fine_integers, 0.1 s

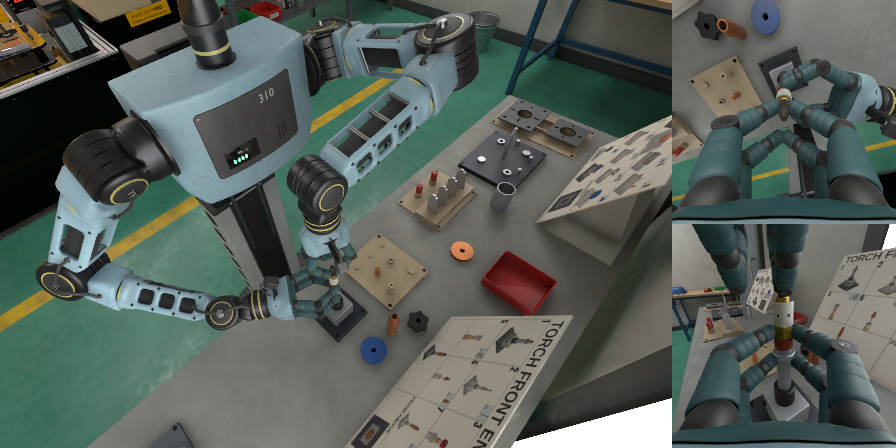R 356 -49 139, 53 85 0, 85 -53 -1, 10, tips 19 -14 131, 19 12 130, -19 13 131, -19 -13 131. L 342 -38 208, 0 0 -100, -39 -92 0, 6, tips 19 11 130, 19 -11 130, -19 -6 128, -19 4 128. Base. Camera 621 -243 782, -47 39 -79, 70 72 -6
35642,-4932,13874,-16054,-8827,-16044,993,1851,-1365,13064,1857,1248,13046,-1857,1337,13063,-1857,-1347,13103,34174,-3820,20776,-30746,6241,44,601,1880,1107,12951,1857,-1115,13033,-1857,-592,12807,-1857,359,12802,0,0,0

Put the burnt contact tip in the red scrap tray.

35538,-5016,13910,-16077,-8895,-16048,0,1858,884,12031,1857,-2804,9782,-1857,-2718,10039,-1857,2848,9605,34029,-5170,20929,-31088,-4799,27,0,1875,-1461,11455,1857,2597,10229,-1857,2500,10414,-1857,-2734,10304,3,6,-1
